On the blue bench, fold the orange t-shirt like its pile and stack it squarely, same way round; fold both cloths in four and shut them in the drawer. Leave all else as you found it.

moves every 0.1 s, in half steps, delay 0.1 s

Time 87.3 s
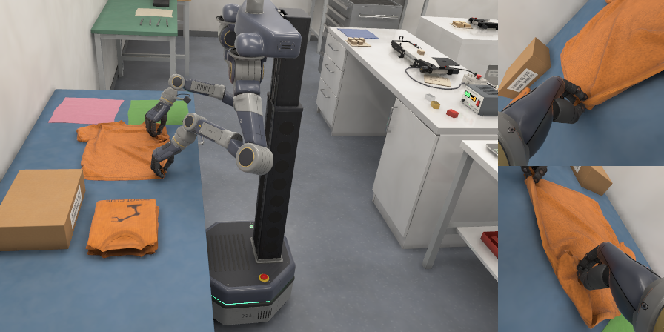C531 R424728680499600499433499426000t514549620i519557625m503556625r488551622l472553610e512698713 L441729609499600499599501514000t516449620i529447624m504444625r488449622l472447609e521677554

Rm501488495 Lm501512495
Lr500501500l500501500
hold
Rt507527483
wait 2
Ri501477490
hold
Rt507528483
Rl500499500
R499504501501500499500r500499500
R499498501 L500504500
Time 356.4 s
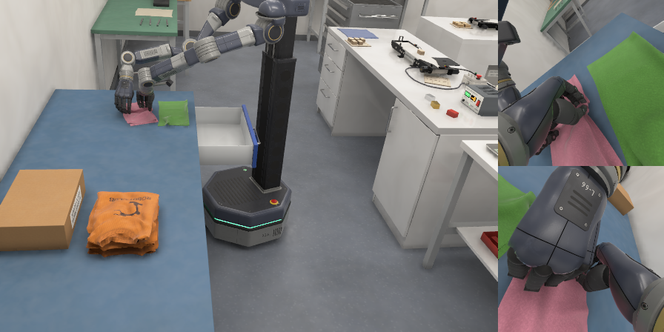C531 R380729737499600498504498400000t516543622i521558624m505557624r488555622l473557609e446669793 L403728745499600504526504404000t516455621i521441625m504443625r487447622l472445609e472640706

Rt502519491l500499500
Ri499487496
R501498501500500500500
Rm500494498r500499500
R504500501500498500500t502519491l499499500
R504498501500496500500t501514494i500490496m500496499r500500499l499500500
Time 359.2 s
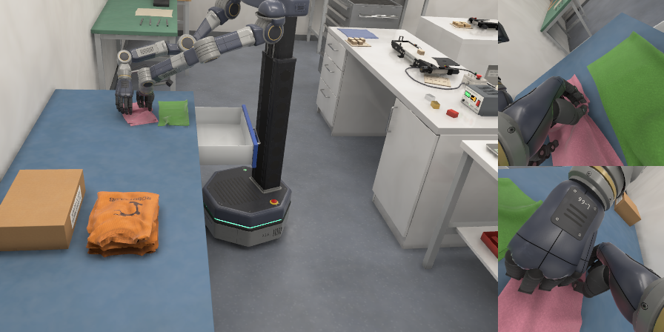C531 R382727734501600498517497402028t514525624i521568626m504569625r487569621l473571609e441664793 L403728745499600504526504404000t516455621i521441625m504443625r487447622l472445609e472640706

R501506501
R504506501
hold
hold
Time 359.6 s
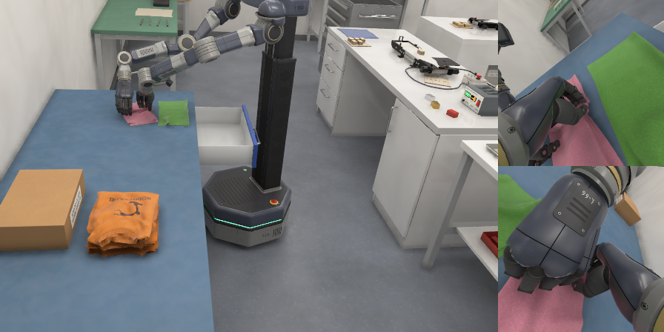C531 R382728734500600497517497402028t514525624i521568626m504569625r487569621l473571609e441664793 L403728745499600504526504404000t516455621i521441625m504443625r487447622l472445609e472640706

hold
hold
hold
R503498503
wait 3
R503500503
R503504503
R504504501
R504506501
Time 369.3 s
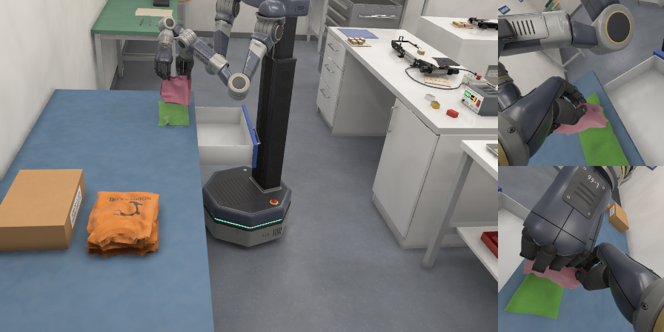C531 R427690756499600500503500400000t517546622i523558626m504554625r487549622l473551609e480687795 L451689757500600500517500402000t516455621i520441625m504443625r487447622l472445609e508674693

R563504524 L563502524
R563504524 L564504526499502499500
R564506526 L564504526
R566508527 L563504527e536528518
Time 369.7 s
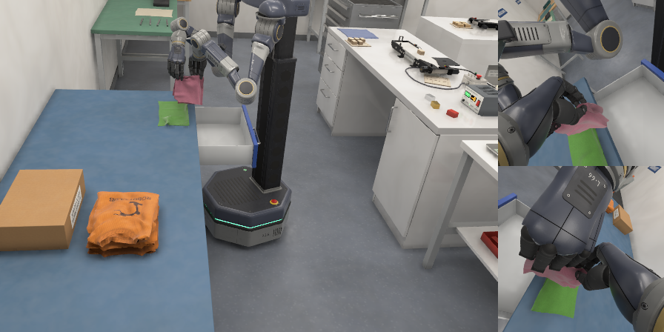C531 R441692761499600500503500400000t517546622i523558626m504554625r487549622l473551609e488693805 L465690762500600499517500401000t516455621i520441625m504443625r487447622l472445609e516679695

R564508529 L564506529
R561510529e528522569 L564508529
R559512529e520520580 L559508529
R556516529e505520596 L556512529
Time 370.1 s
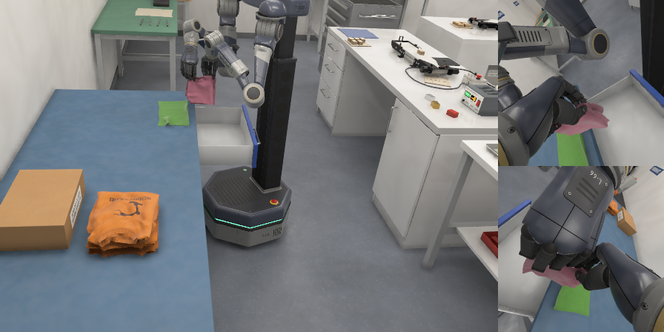C531 R455694767499600501503501400000t517546622i523558626m504554625r487549622l473551609e494698821 L479692768500600500517500401000t516455621i520441625m504443625r487447622l472445609e525685700

R553520529 L553516529
R550528529 L550522529
R546534527 L546530527
R541538526 L541532526
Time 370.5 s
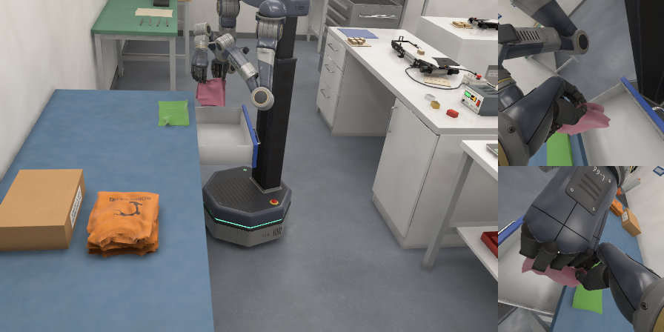C531 R466700773499600501503501400000t517546622i523558626m504554625r487549622l473551609e488698850 L490697774500600499517499401000t516455621i520441625m504443625r487447622l472445609e536689704

R536536523 L536530523
R526528517 L526524517
R514518511 L516516510
R507508507 L509506506
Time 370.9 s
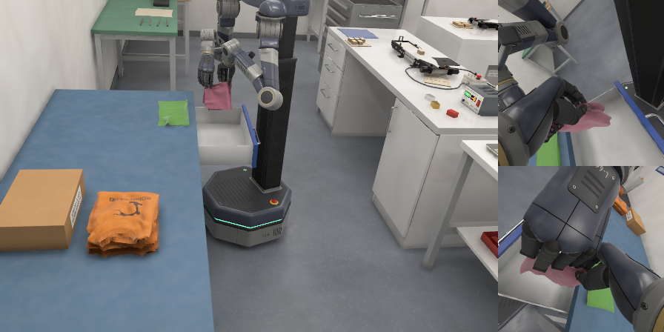C531 R471706777499600501503501400000t517546622i523558626m504554625r487549622l473551609e483693868 L495703778500600499517499401000t516455621i520441625m504443625r487447622l472445609e541687702

hold
hold
hold
hold
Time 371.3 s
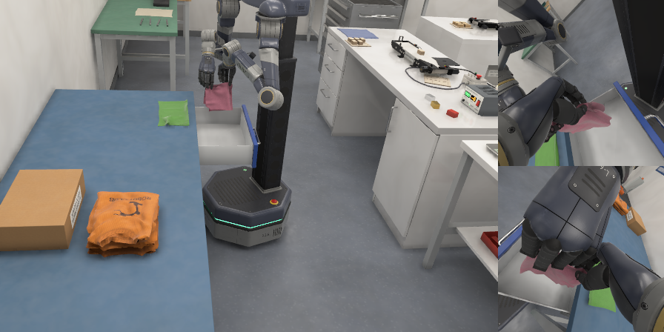C531 R471707777500600501503501400000t517546622i523558626m504554625r487549622l473551609e482692869 L495703778500600500517500401000t516455621i520441625m504443625r487447622l472445609e541687701

R501500499
hold
R500500500
hold
hold
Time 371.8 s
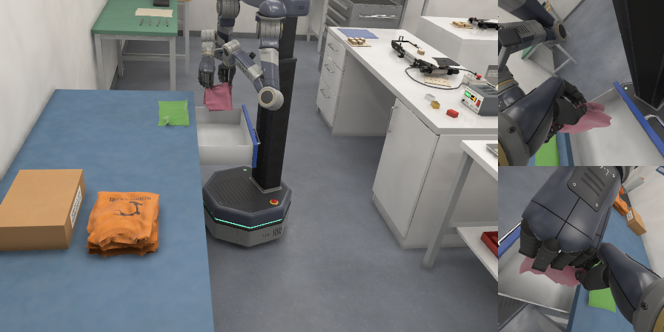C531 R471707777500600501503501400000t517546622i523558626m504554625r487549622l473551609e483692868 L495703778500600500517500401000t516455621i520441625m504443625r487447622l472445609e541687701

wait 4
R501504504 L501506504
R502510510 L503512508
R503516514 L502520513
R502522516499500499500 L502526516
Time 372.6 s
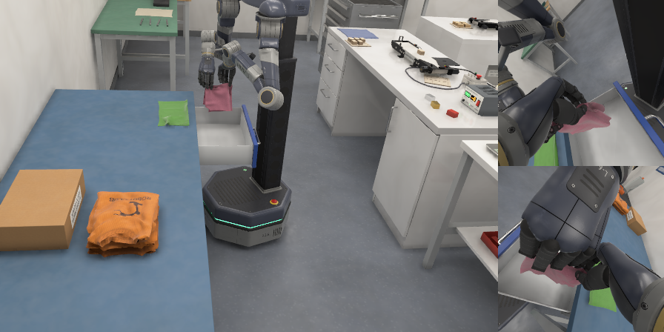C531 R471708778499600501503501400000t517546622i523558626m504554625r487549622l473551609e482690872 L496705779500600500517500401000t516455621i520441625m504443625r487447622l472445609e541687701

R500526517 L502532518501498501500
R502530518e491470544 L500534517
R502532516 L502536513
R502532513 L503538511
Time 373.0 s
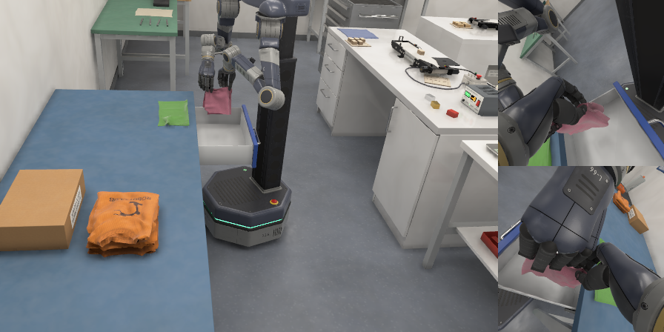C531 R471715782500600500503500400000t517546622i523558626m504554625r487549622l473551609e481684881 L495712783500600500517500402000t516455621i520441625m504443625r487447622l472445609e542685699

R500532508 L503538508e506498497
R503532506 L501536504e508496497
R503534503 L501536501501500501500
R501536499503500500500 L501538499504500501500
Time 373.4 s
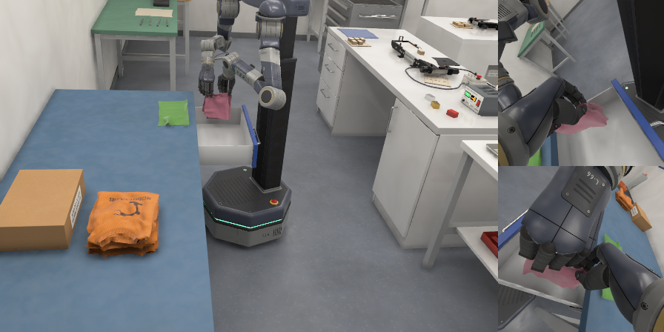C531 R471722784500600500503500400000t517546622i523558626m504554625r487549622l473551609e481682885 L495721784500600500517500402000t516455621i520441625m504443625r487447622l472445609e543684698

R501536499 L501540499
R501534496503500500500 L503540497504500501500
R501534493506500500500 L504536493507500501500
R504532487506500500500 L503534486
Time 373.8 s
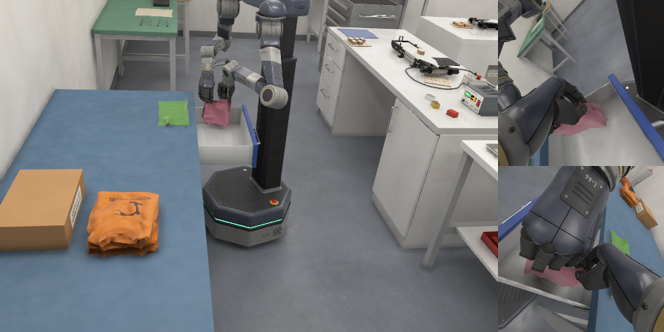C531 R471730783500600503503503400000t517546622i523558626m504554625r487549622l473551609e481683882 L496730784499600503517504402000t516455621i520441625m504443625r487447622l472445609e545681694

R505530480504500501500 L502532480504500501500
R505528474504500501500 L505530474507500501500
R505528472507500501500 L507530473507500501500
R505528472507500501500 L507530473504500501500
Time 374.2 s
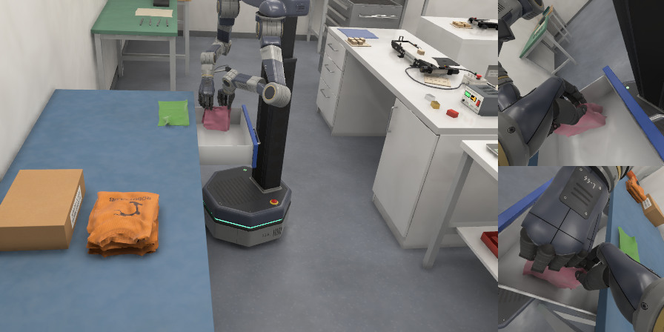C531 R472737778500600507503507400000t517546622i523558626m504554625r487549622l473551609e481689875 L496737779499600508517508402000t516455621i520441625m504443625r487447622l472445609e547676689

R507528473504500501500 L507528473504500501500
R507526473506500500500 L505528472507500501500e510480484
R505526472506500500500 L505528472507500501500e508482486
R505526472504500501500 L505526472506500500500e510486490
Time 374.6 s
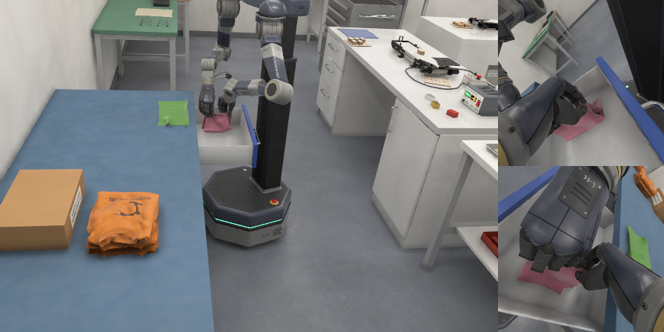C531 R473744772500599512503512401000t517546622i523558626m504554625r487549622l473551609e483693866 L497743773498599512517513402000t516455621i520441625m504443625r487447622l472445609e549671686

R504524473504500501500 L505526472504500501500e530500507
R505524472506500500500 L505526472506500503500e544510520
R505524472507500501500 L507526473507500501500e536506518
R505524472507500501500 L505526472507500501500e524502512
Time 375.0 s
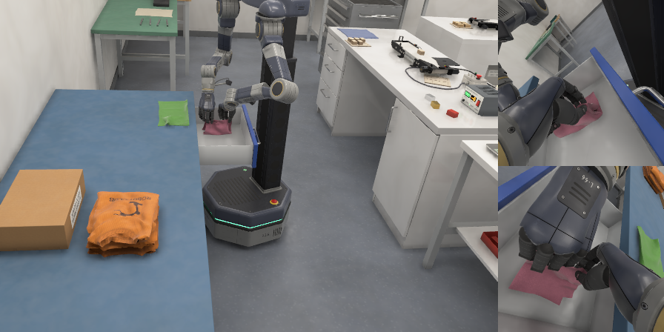C531 R474750765500599517503517401000t517546622i523558626m504554625r487549622l473551609e485697857 L498749766497598517517517403000t516455621i520441625m504443625r487447622l472445609e556672688

R504526470507500501500 L504526470507500501500
R504524470507500501500 L505526472507500501500
R505524472507500501500 L505526472507500501500
R505522472506500500500 L505524472507500501500
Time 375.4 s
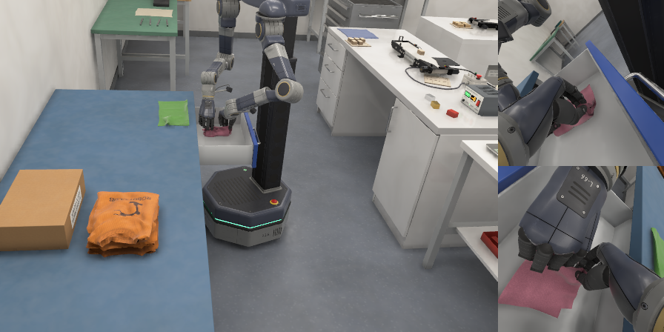C531 R475755759499597523503523403000t517546622i523558626m504554625r487549622l473551609e488699847 L499755760496597523517523404000t516455621i520441625m504443625r487447622l472445609e560673691

R505520472503500500500 L505522472
R504518476 L505518474
R504512482500500500500 L504512482
R503508489 L503508489
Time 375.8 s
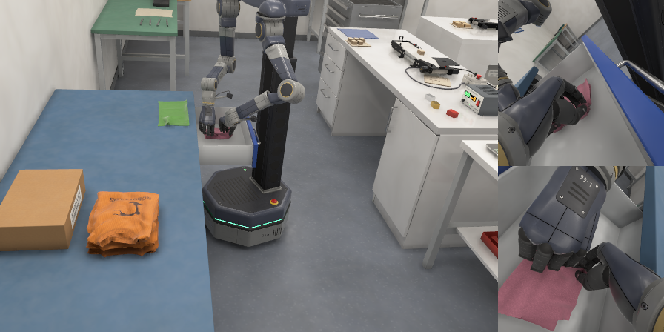C531 R476760753499597525503526403000t517546622i523558626m504554625r487549622l473551609e490700839 L500760753495597525517526405000t516455621i520441625m504443625r487447622l472445609e561674692

hold
hold
L500500503
hold
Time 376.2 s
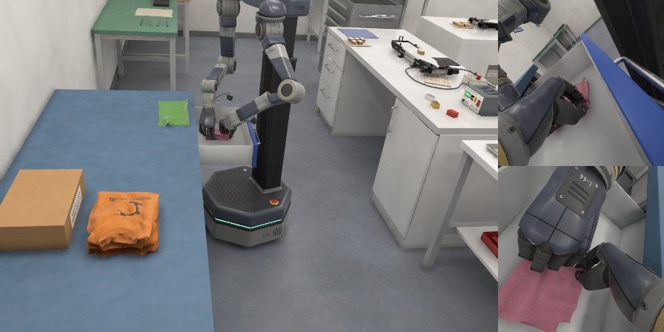C531 R476761752499597526503526403000t517546622i523558626m504554625r487549622l473551609e490700839 L500761752495597525517526405000t516455621i520441625m504443625r487447622l472445609e561674692

hold
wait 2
Rt501517492i497482493m500495497r500501500l499501500 L501500499t501485493i500513495
R500500500t500506497i498489496m500499499r500505500l499505500 Lt501487494i500512496m500505498
Rt499494501i498498498m500503500r500508500l498509500 L501500499t501492497i500509497m500504499r500499500l500499500
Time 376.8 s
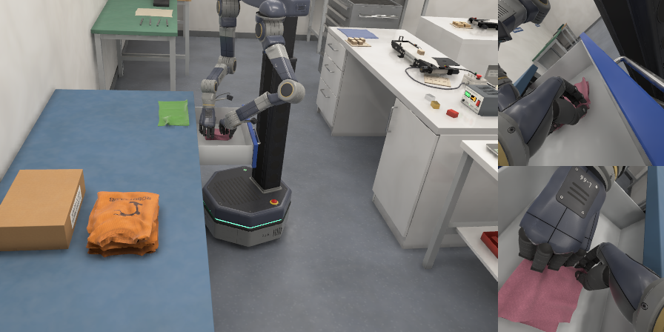C531 R476761751499597525503525403000t516545622i522558626m504554624r487550622l472552609e490700838 L500761752495597525517526405000t516455621i521441625m504443625r487447622l472445609e561674692

Rt499489503i499501499m500505501r500508500l500508500 L501500499t499503501i500503499m500499500r500495500l500495500
Rt499486503i499504499m500508501r500509500l500506500 L501498499500502500500t499511502i500499500m500497500r500493500l500494500
Rt499488502i500505500l501505500 L501498499t499513502i500497500m500495500r500493500l500493500
R500500500i500505500m500505500r500506500l500506500 L501500499t499513502i500495500m500495500r500494500l500494500
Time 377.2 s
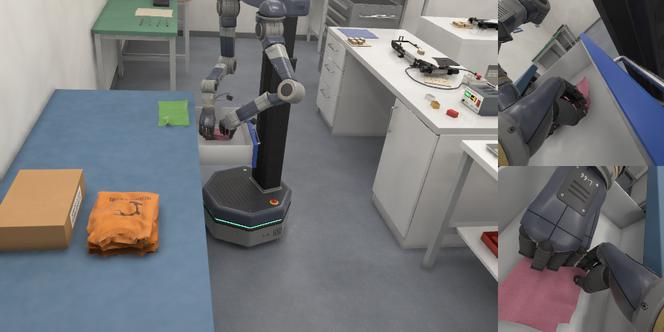C531 R476761751499597525503525403014t515532624i521561625m504562625r487561621l472561609e490700838 L500761751496597525516526405008t515464623i521440625m504440625r487440622l472439609e561673692

Rt500497500r500504500l500505500 L500500497t500507501i500496500m500496500r500496500l500495500
Rt500498500i500504500m500503500r500504500l500505500 L500500497t500504500i500497500m500497500r500496500l500496500
R501500501r500503500 L501500499
Lt500501500
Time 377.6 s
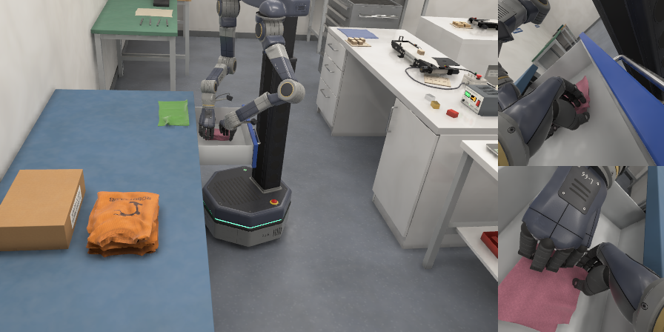C531 R476761751499597525503525403022t515529625i521565625m504565625r487566621l473568609e490700838 L500761750495597525516526405020t515471624i521436625m504436625r487435622l472433609e561673692

hold
hold
R503488497t500499500m500501500l500501500 L501488499i500499500m500499500l500499500e506496500
R503476491497502500500t500498500i500502500m500502500r500502500l500502500 L503476494497500500500t500502500i500498500m500498500r500498500l500498500e508488491
R503462489494502500500 L503462491493500499500e508474480
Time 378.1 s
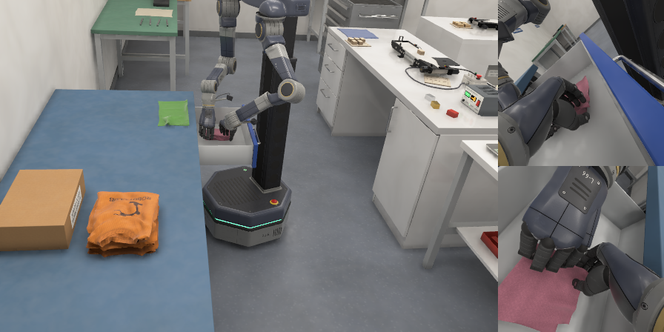C531 R476759750499597525503525403023t515528625i521566625m504566625r487566621l473569609e490700838 L500759750496597525517526405021t515471624i521435625m504435625r487435622l472432609e562672691

R503450489493500502500t500497500i500502500m500502500r500502500l500502500 L501452490491500497500t500502500i500497500m500498500r500497500l500498500
R503444494492500500500 L500446494493498499500
R501444499490500499500i500501500m500502500r500502500l500502500 L500444500493498499500t500502500i500498500m500498500l500498500
R499444501490500499500i500501500r500501500 L500444503491498497500e502464477
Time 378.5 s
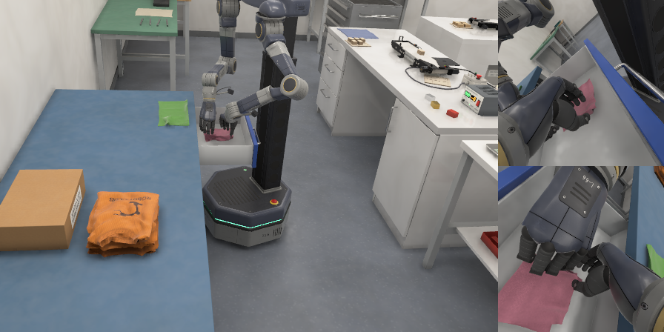C531 R476749748499598519502519402028t514525625i521568625m504568625r487569621l473571609e490700839 L500749747497598520518520404026t515473624i521432625m503433625r487432622l472430609e563663685

R497444503490500499500t501499500i500502500r500502500 L499444504491496497500t500502500i500498500m501498500r500498500l500498500
R497444503490500499500r500501500l500501500 L499444504492496500500
R499444501489500500500t500498500m500501500r500501500l500501500 L499442504492498500500t500502500i500498500m500498500r500498500l500498500
R497442503490500502500r500501500 L500442506491498497500e497468483
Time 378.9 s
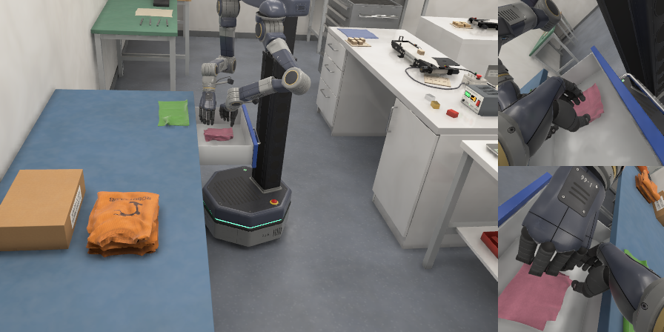C531 R476736747500599511502511401031t515524625i521570625m504569625r487571622l473572609e489699841 L500736748497599513520513403029t515475624i521430625m504431625r487430622l472428609e563655680

R496444504492500500500i500501500m500501500l500501500 L499444507491496497500t500502500r500499500
R496456501493500499500t500499500 L499456504m500499500
R497470503494500500500 L499470504497498500500
R499484501 L500484506
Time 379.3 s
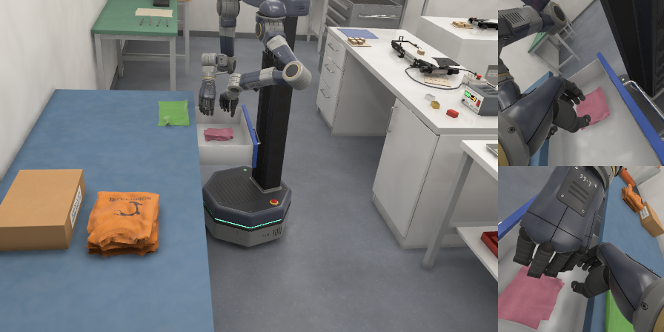C531 R475725747500600505502505400033t515523624i521571625m504570625r487571622l473573609e490699841 L500725748498600508522508403032t515477624i521430625m504429625r487429622l472427609e563650678

hold
L501500501
hold
R500498503m500501500r500501500l500501500 L499498501499500499500i500499500r500499500l501499500
R492488503497498500500 L490488504
